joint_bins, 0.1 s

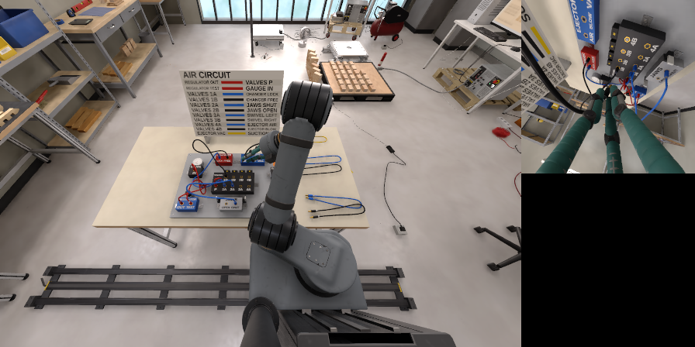R joints -61 80 34 119 -101 -61 -20, 501 231 211, 18 67 -72, -49 -57 -66, 15. Torso joints 852. Base. Head 0 57. Camera 10 169 841, 54 0 -84, 0 -100 0

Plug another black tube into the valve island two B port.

123 119 124 126 120 140 132 1 128 128 128 128 128 128
